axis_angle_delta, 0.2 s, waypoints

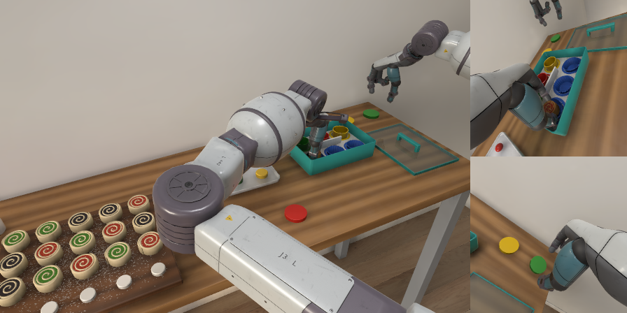R 901 -461 107, 0 0 -100, 100 0 0, 41, tips 22 15 153, 21 101 155, 9 54 92. L 789 -83 57, 0 0 -100, -65 76 0, 19, tips 21 -28 153, 23 -81 155, 9 -55 84. Camera 103 528 676, 73 -36 -58, -47 -88 -5

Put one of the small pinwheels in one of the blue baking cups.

right position: 0.0 0.0 0.0; gripper: 4.1; thumb: 0.0 0.0 0.0; index: 0.0 0.0 0.0; middle: 0.0 0.0 0.0
left position: 0.0 0.0 -0.1; gripper: 2.0; thumb: 0.0 0.1 0.0; index: 0.0 0.1 -0.1; middle: 0.0 0.0 0.0
